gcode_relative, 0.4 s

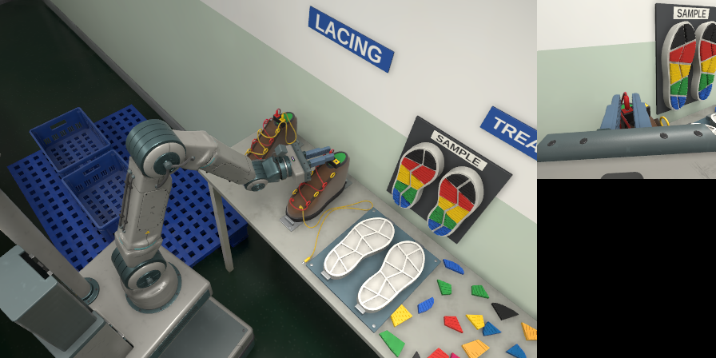R 596 -242 192, 81 -58 6, -58 -82 -1, 17. Camera -97 -545 1034, 49 36 -79, 59 -80 0

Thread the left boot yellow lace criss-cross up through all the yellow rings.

G91 G1 X-9.4 Y6.1 Z2.1 A0.0 B0.0 C0.0 S21.6
